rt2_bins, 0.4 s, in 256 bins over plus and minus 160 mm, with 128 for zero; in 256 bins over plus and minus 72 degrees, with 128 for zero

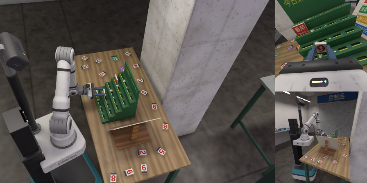R 454 201 134, 89 -31 -34, -40 -89 -21, 37. Base. Camera -120 -819 1572, 43 48 -77, 82 -56 11

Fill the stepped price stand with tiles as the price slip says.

0 132 115 120 114 140 141 255 128 128 128
